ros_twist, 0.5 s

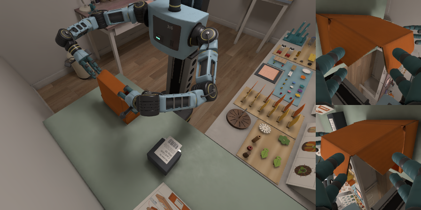R 528 -135 208, -8 77 -63, -15 -64 -76, 69, tips 19 -43 131, 19 43 131, -19 43 131, -19 -43 131. L 534 134 215, -12 -76 -64, 10 -65 75, 69, tips 18 43 131, 19 -42 131, -19 -43 131, -19 44 131. Base. Camera 757 514 752, -44 -39 -81, -67 74 0

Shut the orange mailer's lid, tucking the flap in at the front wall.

right_twist: {linear: {x: -0.001, y: 0.000, z: 0.000}, angular: {x: 0.00, y: 0.00, z: 0.00}}
right_gripper: {position: 0.070}
right_thumb: {thumb_x: 0.000, thumb_y: 0.000, thumb_z: 0.000}
right_index: {index_x: 0.000, index_y: 0.000, index_z: 0.000}
right_middle: {middle_x: 0.000, middle_y: 0.000, middle_z: 0.000}
right_ring: {ring_x: 0.000, ring_y: 0.000, ring_z: 0.000}
left_twist: {linear: {x: 0.000, y: 0.001, z: -0.002}, angular: {x: -0.01, y: 0.00, z: -0.01}}
left_gripper: {position: 0.069}
left_thumb: {thumb_x: 0.000, thumb_y: 0.000, thumb_z: 0.000}
left_index: {index_x: 0.000, index_y: 0.000, index_z: 0.000}
left_middle: {middle_x: 0.000, middle_y: 0.000, middle_z: 0.000}
left_ring: {ring_x: 0.000, ring_y: 0.000, ring_z: 0.000}
cmd_vel: {linear: {x: 0.000, y: 0.000}, angular: {z: 0.000}}
